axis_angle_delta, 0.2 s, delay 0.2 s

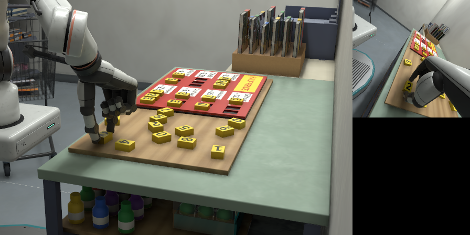R 500 -208 899, 1 4 -100, 18 98 4, 23, tips 21 36 176, 21 97 178, 9 62 103, -14 57 92, -31 56 83. Base. Camera 949 -1244 1319, -24 91 -33, 96 26 2

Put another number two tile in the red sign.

position: -0.1 0.0 -0.2; rotation: -0.66 -0.73 0.15 0.1; gripper: 1.6; thumb: 0.0 0.3 0.0; index: 0.0 -0.4 0.0; middle: 0.0 0.1 0.3; ring: -0.1 0.0 0.2; little: 0.1 0.0 0.2
base: 0.0 0.0 0.0
